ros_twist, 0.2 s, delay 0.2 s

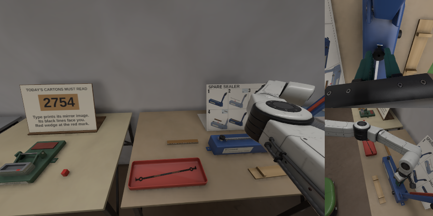R 830 -412 107, -1 0 -100, -98 -18 1, 26. Base. Camera 530 180 514, 83 -14 -54, -17 -99 0

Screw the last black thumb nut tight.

twist: {linear: {x: 0.000, y: 0.000, z: 0.000}, angular: {x: 0.00, y: 0.02, z: -2.12}}
gripper: {position: 0.000}
cmd_vel: {linear: {x: 0.000, y: 0.000}, angular: {z: 0.00}}
